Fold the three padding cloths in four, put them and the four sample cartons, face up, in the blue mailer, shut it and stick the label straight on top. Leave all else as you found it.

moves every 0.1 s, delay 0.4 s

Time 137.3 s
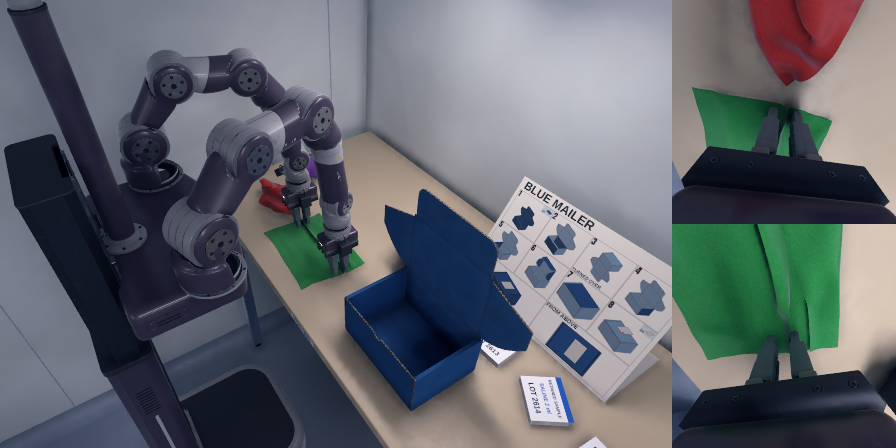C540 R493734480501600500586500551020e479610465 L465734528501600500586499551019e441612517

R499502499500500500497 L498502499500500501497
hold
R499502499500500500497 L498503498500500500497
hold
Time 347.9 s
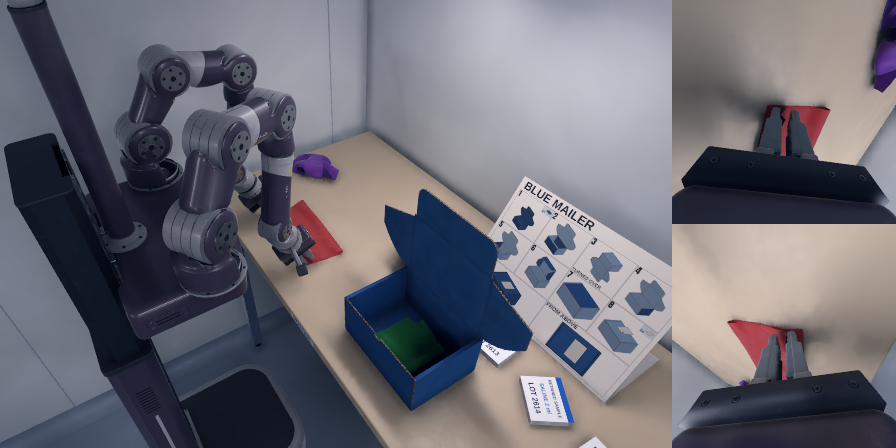C540 R471731488523587544421543456012e461612469 L446731538541586530573450546013e432614528

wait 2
R498496497 L497496498
R496492494 L495492496
R495487491 L493487494
R495484490 L491484492
R495482490 L491482492
R496482491 L493482493
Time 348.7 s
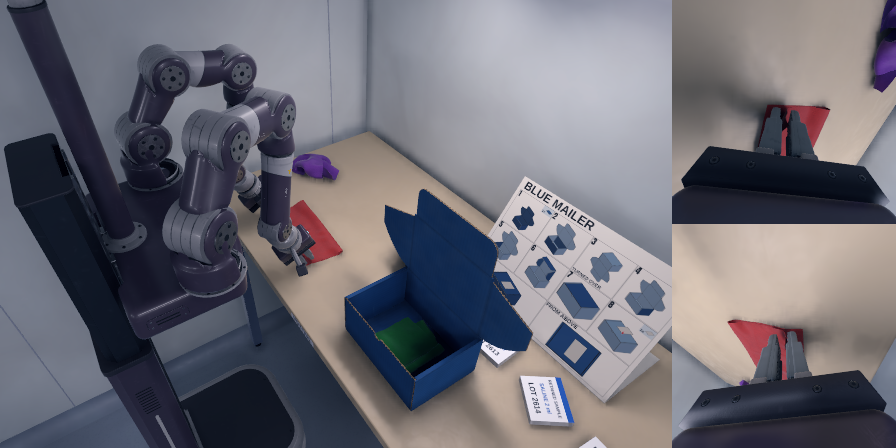C540 R471730487523587544421543456013e461612469 L445731538541586530573450546013e432613528

R497485493 L495485495
R499490495 L496490497
R499495497 L498495498
R500498499 L499498499
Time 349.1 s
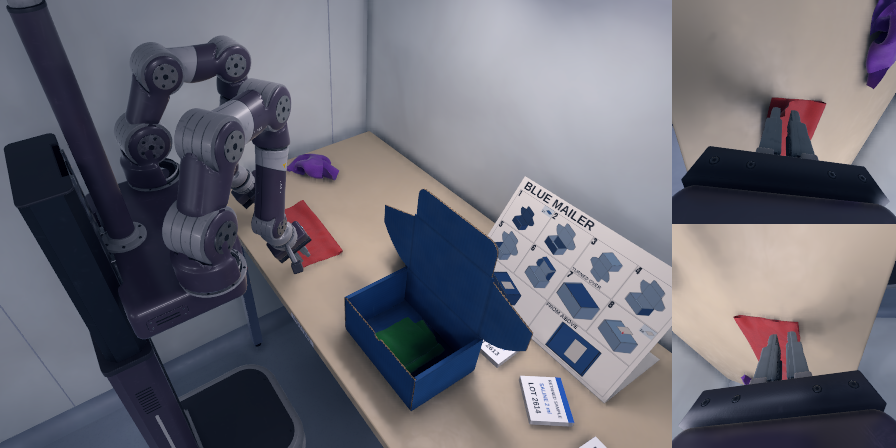C540 R469724483523587544421543456013e459605466 L442724535541586530573450546013e429607526

hold
hold
R501497499503500502517e504499491
R504493498506501504500e512498485
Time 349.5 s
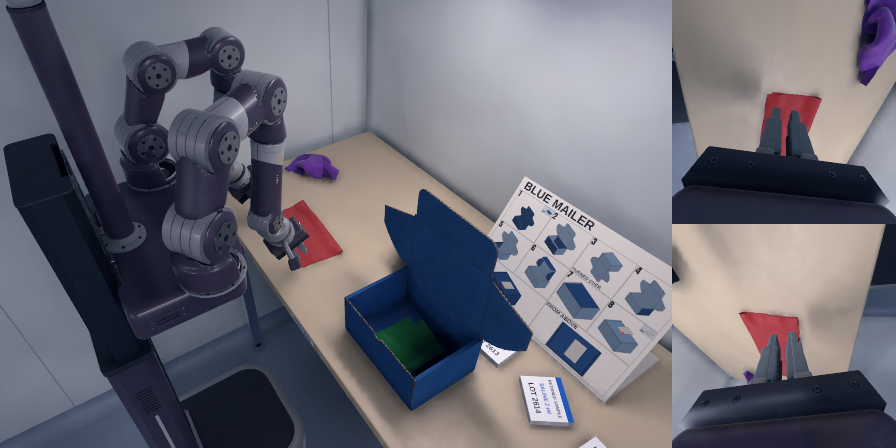C540 R468719481523587544421543456013e458601463 L440720534541586530573450546013e428602525

R506490496509502507500e521497483
R508489496511502509500e529498481 L500499499e500500500
R509489496511502509500 Le499500498
R508489496512502510500
